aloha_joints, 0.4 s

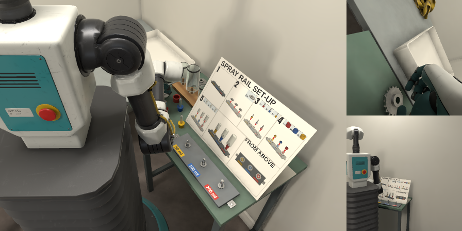R joints -2 10 103 25 -63 -53, 447 -252 807, 24 -22 -95, 69 73 0, 17, tips 17 24 106, 17 70 107, 6 43 74, -10 40 66, -21 39 60. Torso joints 420. Base. Camera -493 -284 1631, 69 -1 -72, -1 -100 0
[-0.028, 0.176, 1.796, 0.444, -1.092, -0.924, 0.18, 0.017, 0.024, 0.106, 0.017, 0.070, 0.107, 0.006, 0.043, 0.074, -0.010, 0.040, 0.066, -0.021, 0.039, 0.060, 0.420, 0.000, 0.000, 0.000]

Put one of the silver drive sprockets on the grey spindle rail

[-0.024, 0.170, 1.766, 0.445, -1.069, -0.939, 0.18, 0.016, 0.024, 0.106, 0.017, 0.069, 0.107, 0.006, 0.043, 0.074, -0.010, 0.040, 0.066, -0.021, 0.039, 0.060, 0.420, 0.000, 0.000, 0.000]
